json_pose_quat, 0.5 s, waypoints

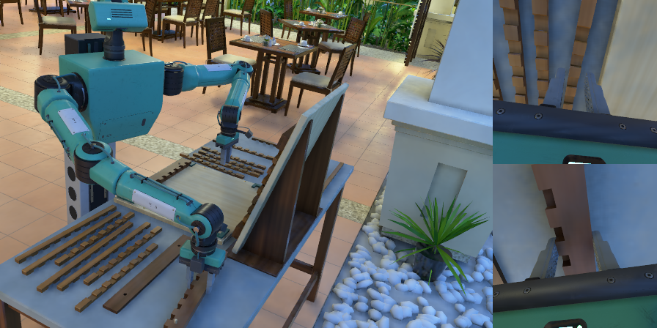R 818 -244 37, 0 0 -100, 91 41 0, 45. L 331 361 53, 0 0 -100, 20 -98 0, 26. Base. Camera 1467 -943 863, -56 71 -43, 74 66 13
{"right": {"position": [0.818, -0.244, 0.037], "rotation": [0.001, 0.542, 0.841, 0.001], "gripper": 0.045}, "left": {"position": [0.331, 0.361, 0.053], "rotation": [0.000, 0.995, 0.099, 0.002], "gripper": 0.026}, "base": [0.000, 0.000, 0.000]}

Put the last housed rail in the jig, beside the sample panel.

{"right": {"position": [0.748, -0.219, 0.072], "rotation": [0.000, 0.554, 0.833, 0.001], "gripper": 0.034}, "left": {"position": [0.330, 0.361, 0.054]}}
